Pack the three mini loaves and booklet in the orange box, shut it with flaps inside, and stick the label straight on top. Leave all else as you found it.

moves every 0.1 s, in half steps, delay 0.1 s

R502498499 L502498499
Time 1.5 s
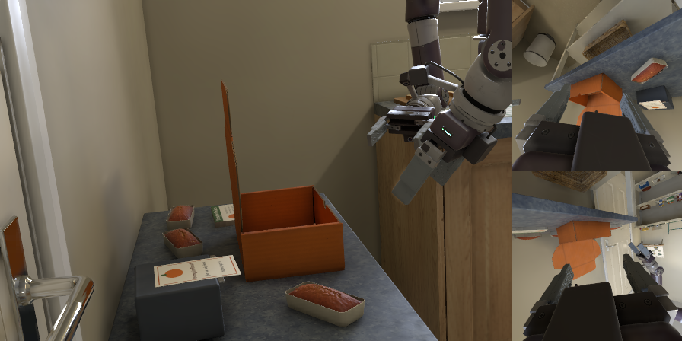C513 R566566574443526422581503442094e598482624 L555562469458581541432502427094e589447446

B501497502
B503488506
L500500500 B505476512
B508464518
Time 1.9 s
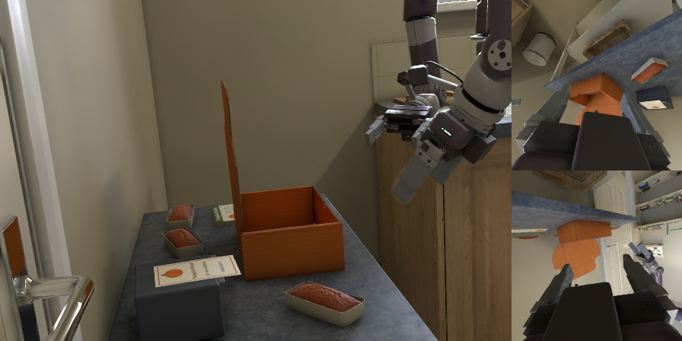C513 R564565575444526422582504443094e597482626 L555562470457580541433502426094e589447448

B511454523
B513445527
B514440530
B515437532
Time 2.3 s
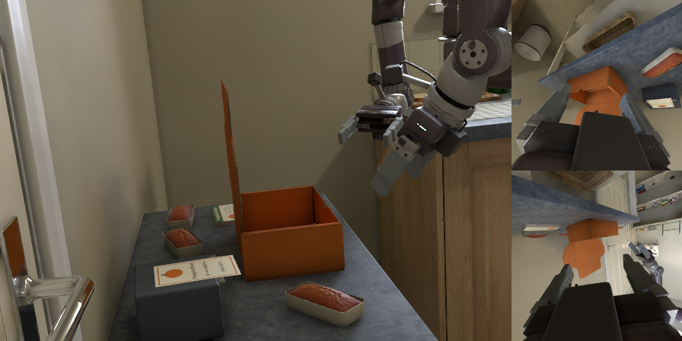C513 R550566588450526418586503449094e581482639 L547562483454581538438502421094e584447461

B515438531
B514440530
B513444528
B512452524
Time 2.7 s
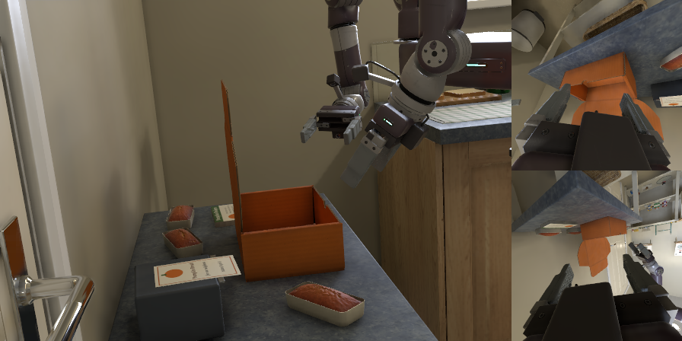C513 R530566603457526413590503457094e557482656 L537562498451581533446502416094e576447479

B509461519
B506473514
B503485508
hold
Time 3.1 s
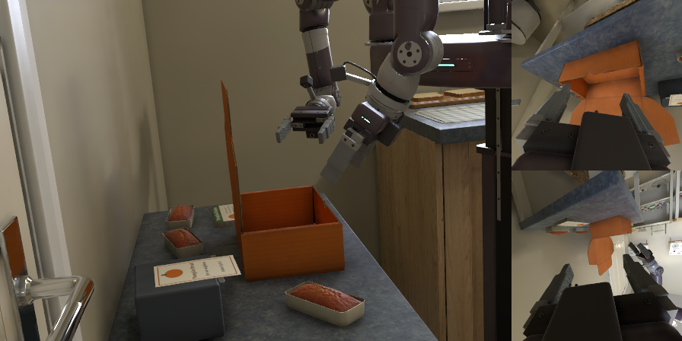C513 R518566611462526411592503461094e540482666 L531562507450581531450502413094e570447491

hold
hold
hold
hold
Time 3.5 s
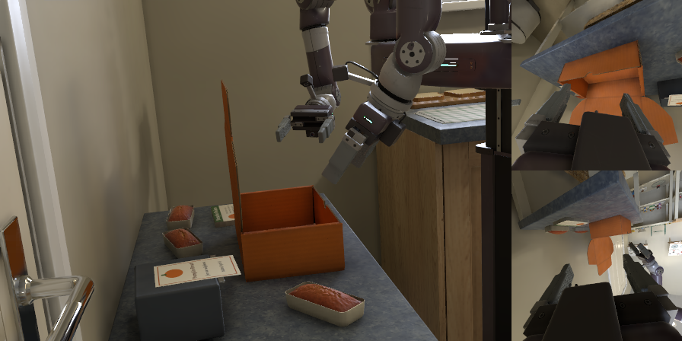C513 R519565610462526411592503461094e539482667 L531562506449581531450502413094e570447491

hold
hold
hold
hold
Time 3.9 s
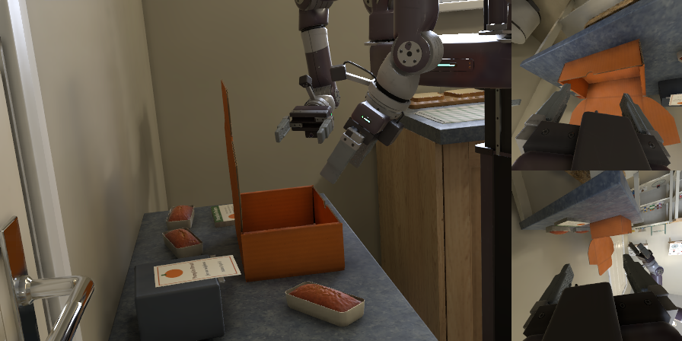C513 R518566611462526411592503461094e539482667 L531562506450581531450502413094e569447492

hold
R498500497500498504500 L502500496498504501500
R494500494504494510500 L502502492495510503500
R488500489507488519500 L501504483490520506500
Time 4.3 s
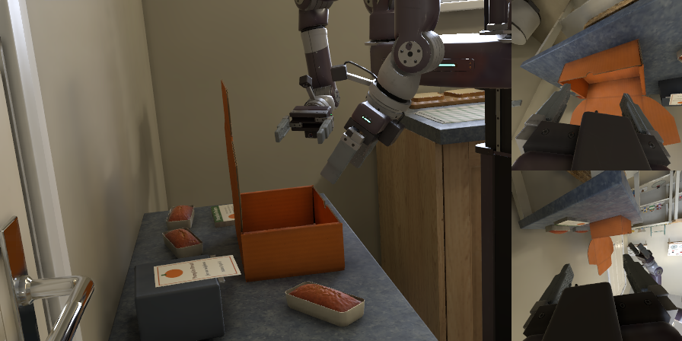C513 R518566611462526411592505462094e539483667 L531562506450581531448501414094e570447492

R481500486510482527500 L501506476485530510500
R472502482514476536500 L500508467481540515500
R467504478516470544500 L500510462476546518500
R463506476517468549500 L499510458471550518500
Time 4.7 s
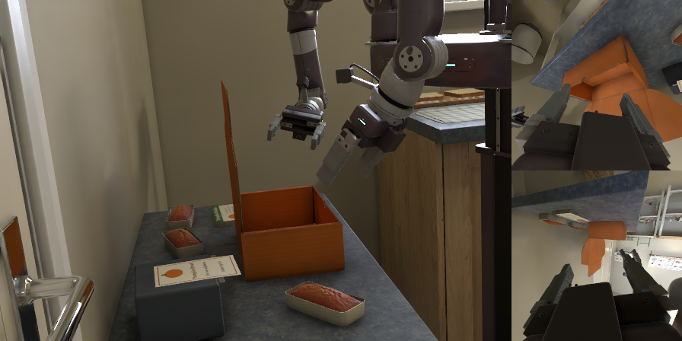C513 R513566608470526408593528478094e532483663 L531564501451580534430486430094e570449487

R462506474515468550500 L497510454470552519500
R461506475515468550500 L497508454469552522500
R461506475516466551500 L497508454469552522500
R462506477517466553500 L497508454469552522500
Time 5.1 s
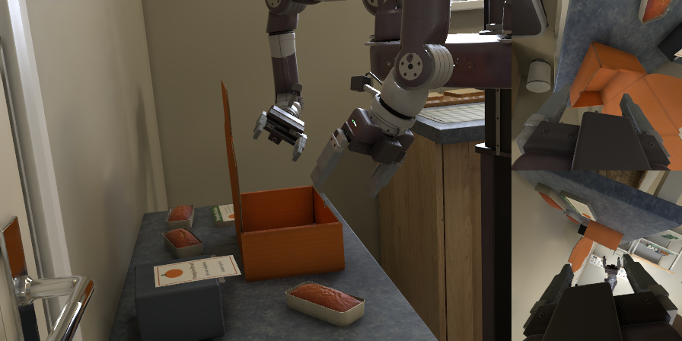C513 R504568602483529406579561504094e521483654 L530566492451580535414462466094e572452481

R462508477516466551500 L495508456472550523500
R462508477515468552500 L495508456472550523500
R462508477513468551484 L495508456470550524484
R460506478513468551500 L496508457470552524500
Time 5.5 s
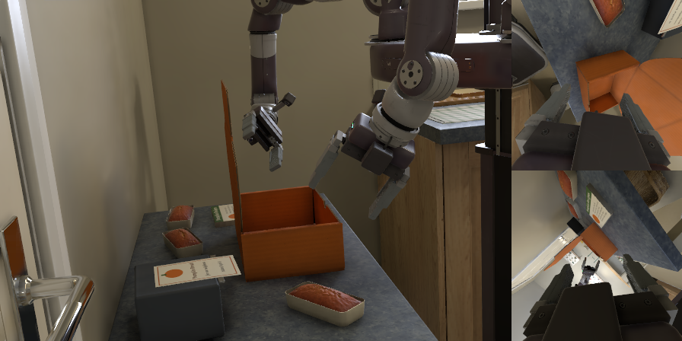C513 R496570598495535407547584529094e512483645 L528568483451579537417445508094e574456476

R460506478515466552500 L499508458470552524500
R459508476515466552500 L497506459471550521500
R459508476513466551500 L497506459471550521500
R458508479513466551500 L497506459472552523500
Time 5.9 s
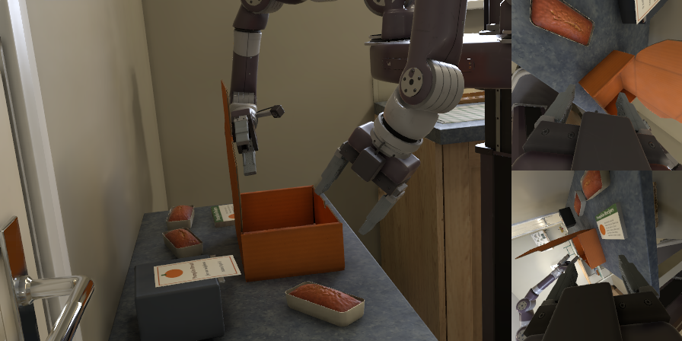C513 R486572593503544410504590544078e506482636 L527570474452579539439438549078e575461471

R458506479513464551500 L499508458472552523500
R457506478512464549500 L499508458471552521500
R457508478512464549500 L499508458469552522500
R457508478512464549500 L500510460471550521500
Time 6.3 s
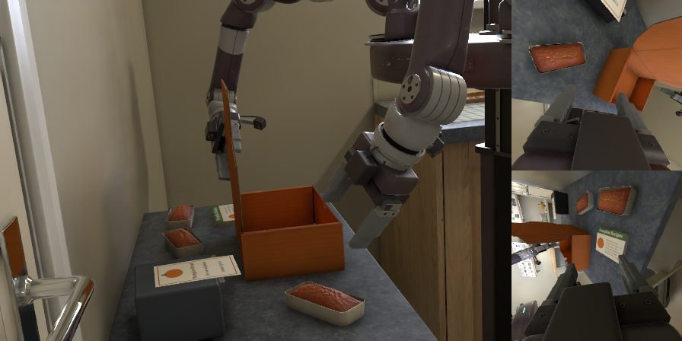C513 R477574588509554417460579547078e502481627 L526572465454579541474444579078e576465467

R455508479512462549500 L500510460471552521500
R455508479512462549500 L499510458471552521500
R455508479512462549500 L496510457471552521500
R454508477512462549500 L496514457472552523500
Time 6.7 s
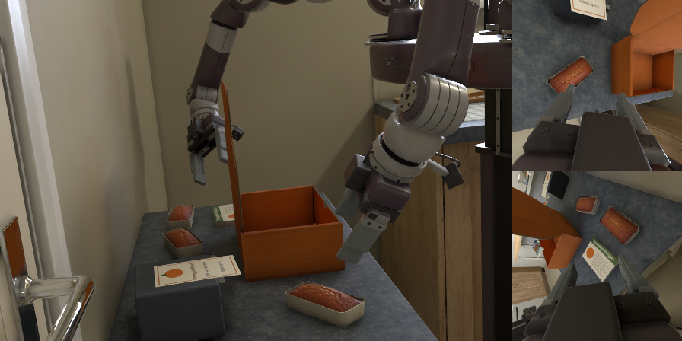C513 R467576583510565424424554537078e499481619 L526574457457580541515461591078e576471464

R454510477512462549500 L497514459472552523500
R457512478511462547500 L497516462475550523500
R458510479512462545500 L495516463477548524500
R465510482512468537500 L494514468482542524500e494534475
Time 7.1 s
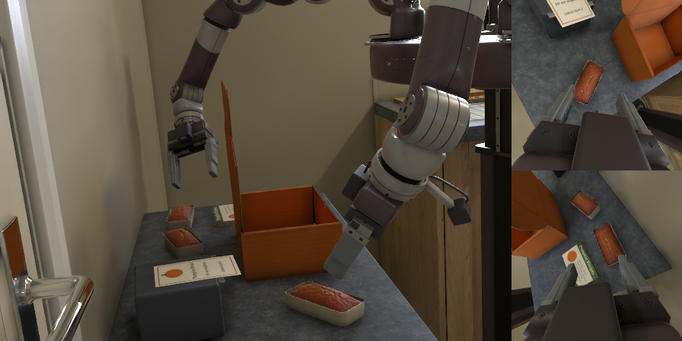C513 R458579579506574433403521515078e497482612 L524578448459581543554484583078e576478460

R474508486509476530500 L495512477487532520500
R484506489506484520500 L496510486491522515500
R490502495504490514500 L497504492495514510500e495512489
R497500499502494506500 L501500497e494502490
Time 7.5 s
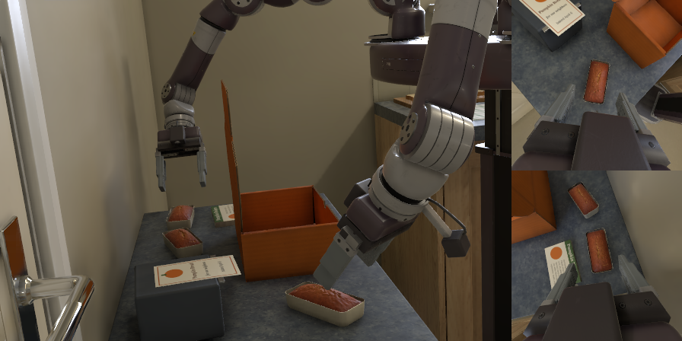C513 R452581576502578438400502499078e496483607 L523581444458579545572499569078e576484456

R500500500 Le497498495
hold
L502498499498500501500
hold
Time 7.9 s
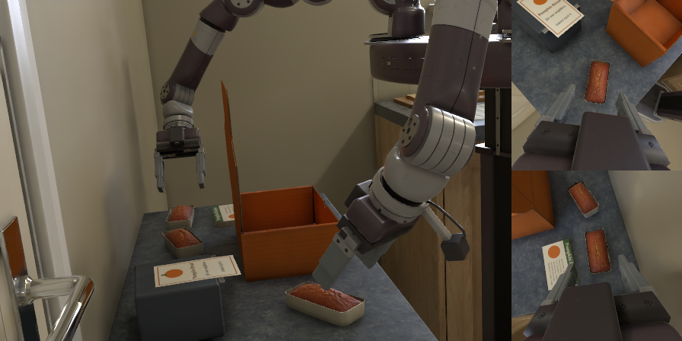C513 R452581575502579438400500497078e496483607 L523581443458579545573500568078e575484455

hold
L501498502
hold
R504496502
R506496501 L504496502
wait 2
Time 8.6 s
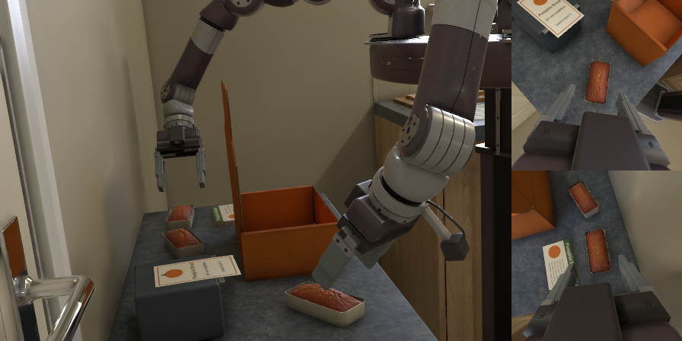C513 R452581576502579438400500497078e496483607 L523581443458579545573500568078e575484455

hold
R499506491
R499518479
R499534465
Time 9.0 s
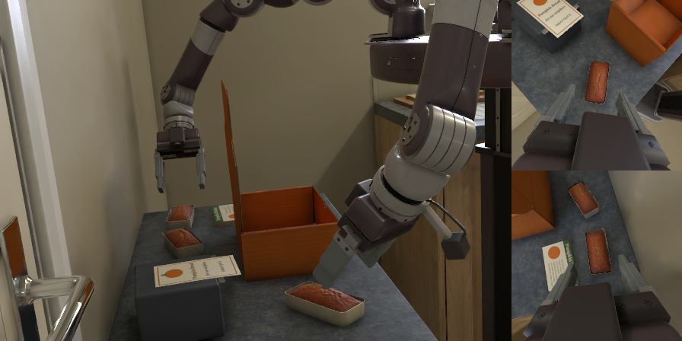C513 R452582574502579438400501497078e496483607 L523581444458579545573500568078e575484455

R498542456499502503500
R496542457
R499538465
R503530475 L501498502
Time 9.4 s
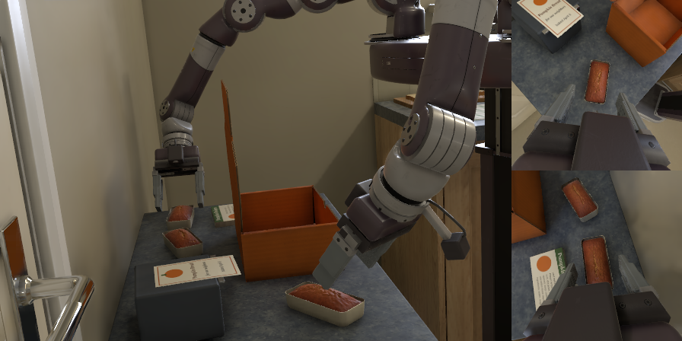C513 R451590566501579438400500498078e495491601 L523581443458579545573500568078e575484455

R504520483
R502510492
hold
hold
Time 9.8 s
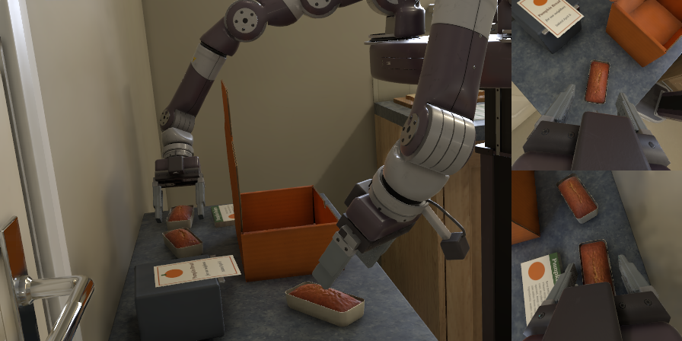C513 R451595563501579438400500498078e495496599 L523581444458579545573500568078e575484455

R503498501500500500462
hold
hold
hold
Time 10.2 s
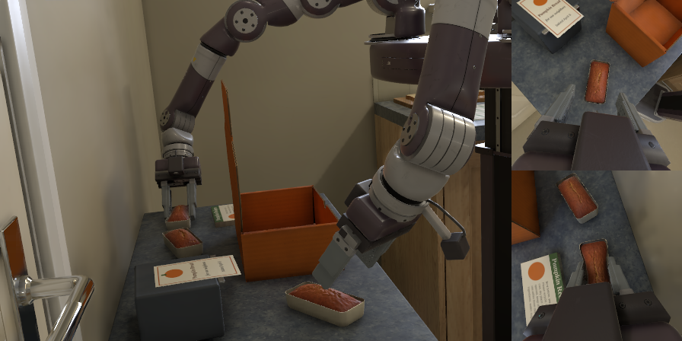C513 R451595563501579438400500498041e495496599 L523581443458579545573500568078e575484455

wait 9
R502484499
R503470501
R509462504499506498500
R523458509498514497500
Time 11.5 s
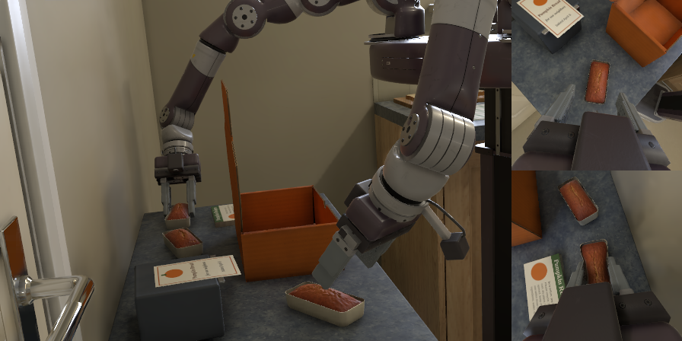C513 R451592562501579438400500498041e495493599 L523581444458579545573500568078e575484455

R550456523497524495500 L503498501
R583456533497530492500
R606460536499532491500
R620460532499534491500
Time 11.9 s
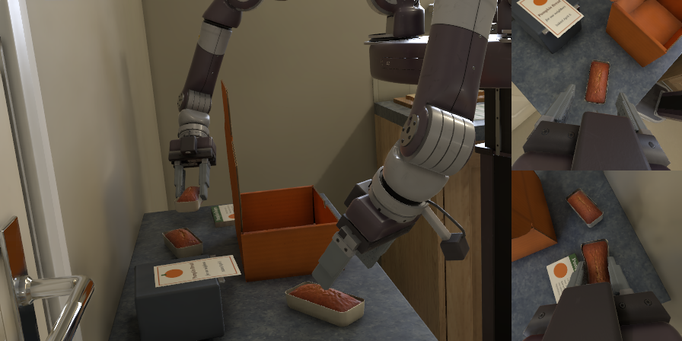C513 R460584567493578437401503514041e497478602 L523581443458579545573500568078e575484455

R625462517498538489500
R624462501499540491500
R611464474500542493500
R598466449501544494500
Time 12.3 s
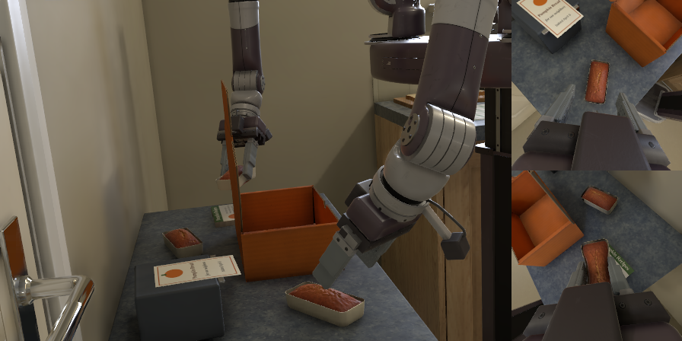C513 R485576570480578441409508541041e505462605 L523581444458579545573500568078e575484455

R574470427502546496500
R553476412504546500500
R531482400506548501500
R516486395505548504500
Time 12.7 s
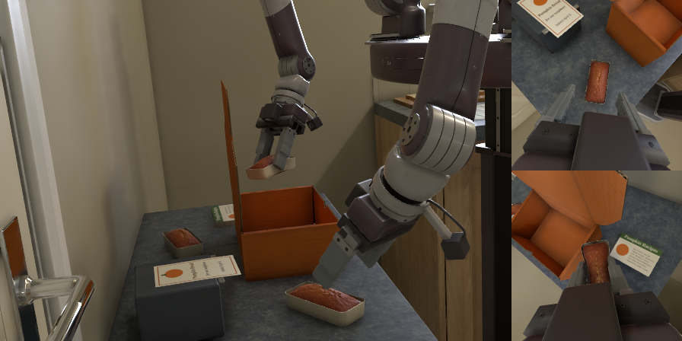C513 R501570556464580452428509568041e515455583 L523581443458579545573500568078e575484455

R507490389506546506500
R504492391507546507500
R504496398506546506500
R506502409505546504500
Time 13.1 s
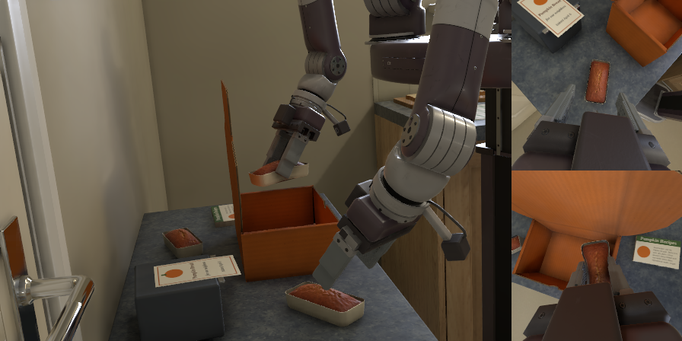C513 R502568533448580471455503589041e534453552 L523581443458579545573500568078e575484455

R506506425502542503500
R508508442502536503500
R506506465501524502500
R504504481498516501500
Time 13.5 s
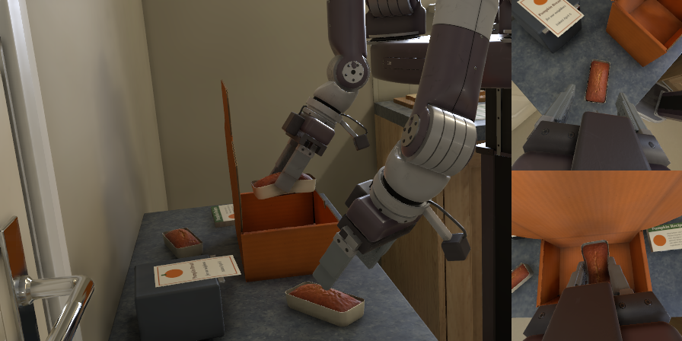C513 R504569516440579490483500599041e546456536 L523581443458579545573500568078e575484455

R503500493
hold
hold
hold
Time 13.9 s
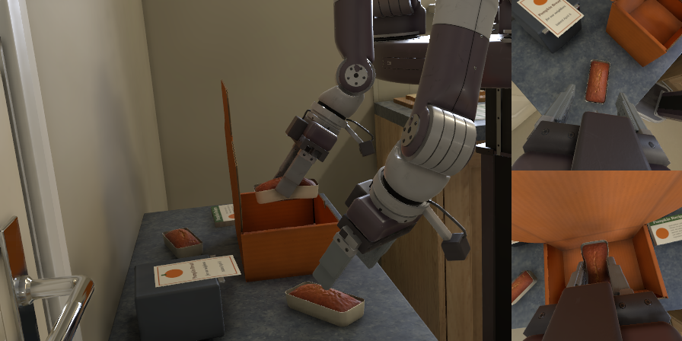C513 R504570513439579494490500600041e547458534 L523581443458579545573500568078e575484455

R501498502
hold
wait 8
R494512502 L496508509
R487528501 L489520516
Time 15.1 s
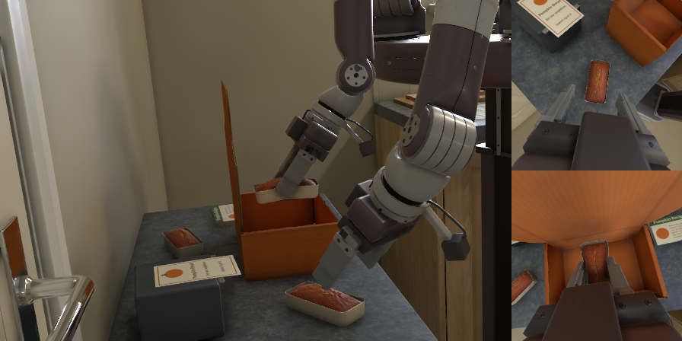C513 R504570513439579494490500600041e547458534 L523581443458579545573500568078e575484455

R481552500 L478538526
R478572500e474570481 L473546532500498500500
R484578501e476578477 L476546532
R492572503 L480538525
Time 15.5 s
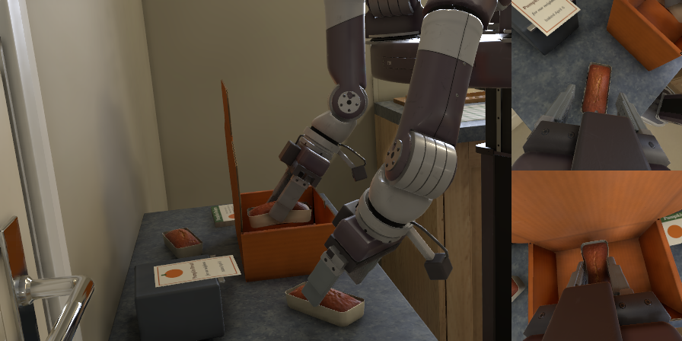C513 R500583513439579495491500600041e543468531 L518589448458579545573500569078e572490457

R499554503 L484528520
R501532502 L488518515
R504514502 L495510510
R502504503 L499502506
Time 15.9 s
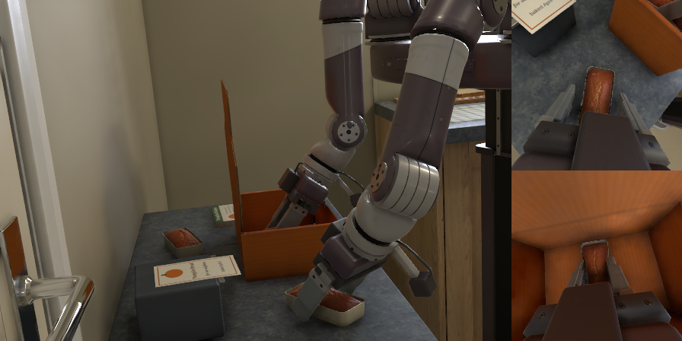C513 R499593513439579494490500600041e541479529 L515595452458579545573500569078e569496459

hold
R501498502500500500514 L501498502500500500462
hold
hold
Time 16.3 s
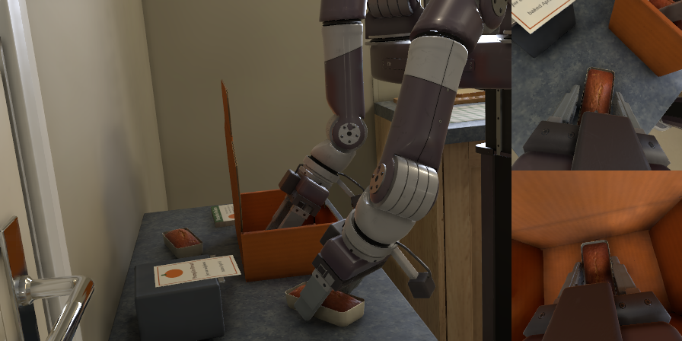C513 R499593513439579494490500600055e541480529 L515596452458579545573500569048e569497459

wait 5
R499498503
hold
R499498503
hold
hold
R504486502 L502482503
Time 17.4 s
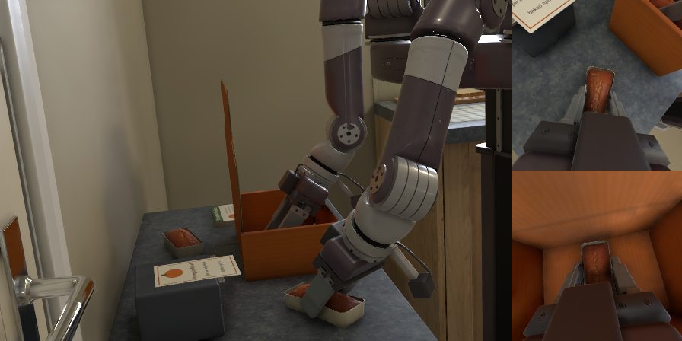C513 R499593513439579494490500600055e541480529 L515596452458579545573500569041e569497459

R509470504 L499464503499498498500
R516448506500498500500 L497438502501488497500
R518434513500494500500 L490416504501478494500
R512432533501484502500 L482390505503470493500
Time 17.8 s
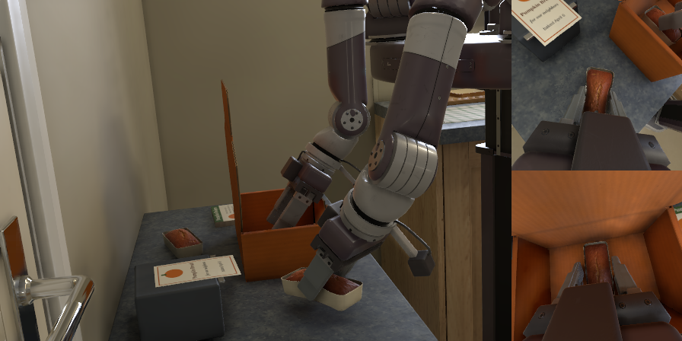C513 R501586513439579493489500599055e542474529 L514587452456579542568499573041e569490460

R503438557501474502500 L471370507506462494500
R493442585501468502500 L469360510506456494500
R486446604500466500500 L470360517503454493500
R478450614497466499500 L476362525499450491500
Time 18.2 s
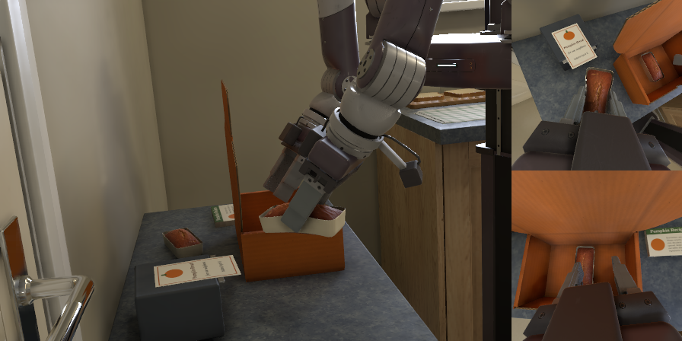C513 R501573526440578482470499595055e539460538 L509561453449581530544494589041e571466466

R471456618497466499500 L479368535494444490500
R462466619496466500500 L488390548491440489500
R453474616496464500532 L495418563488442489500
R443484608496462500500 L501458575487448491500
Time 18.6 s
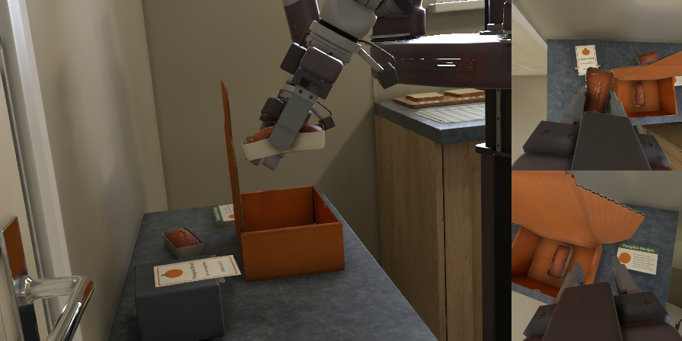C513 R495565550447578466447501585055e523452563 L506537460448585504505498600041e576441483

R434490597494460502500 L504496585486458497500
R427504580494458502500 L506540596486470500500
R422514559495454503500 L508570597484482505500
R417528527497450502500 L504592592485494510500
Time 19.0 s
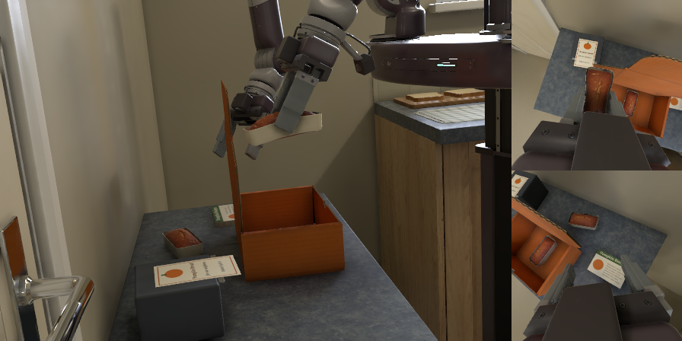C513 R480565569459576449425504566087e511451596 L506540478452586481477509597041e575433499

R420536497499446503500 L502602584486506511500
R428542458504442502500 L499604572490518511500
R437544427504440502500 L497596559492524510500
R454540399507442503500 L497570540495522508500e487568513
